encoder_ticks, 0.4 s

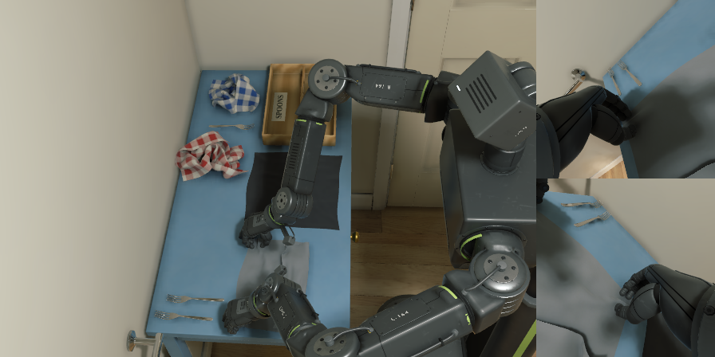R joints 89 22 -126 96 -143 55 -75, 548 -73 791, 2 0 -100, 100 -1 2, 15, tips 13 27 103, 17 54 104, 3 57 104, -11 54 102, -23 56 92. L joints 87 33 -123 97 35 -50 96, 563 135 792, 2 0 -100, -100 1 -2, 16, tips 13 -28 103, 18 -55 105, 3 -57 105, -11 -54 102, -23 -56 92. Torso joints 701. Base. Camera 350 739 2154, 11 -60 -79, -99 -8 -8
3062,2303,615,3145,422,2670,1195,15,13,27,103,17,54,104,3,57,104,-11,54,102,-23,56,92,3037,2424,654,3146,2448,1478,3135,16,13,-28,103,18,-55,105,3,-57,105,-11,-54,102,-23,-56,92,701,0,0,2048

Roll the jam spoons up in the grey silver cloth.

3059,2303,614,3150,413,2675,1202,2,14,36,101,17,49,103,3,54,104,-11,51,102,-23,54,92,3034,2428,653,3155,2439,1474,3141,2,14,-37,101,18,-48,103,3,-52,104,-11,-51,102,-23,-53,92,701,0,0,2048
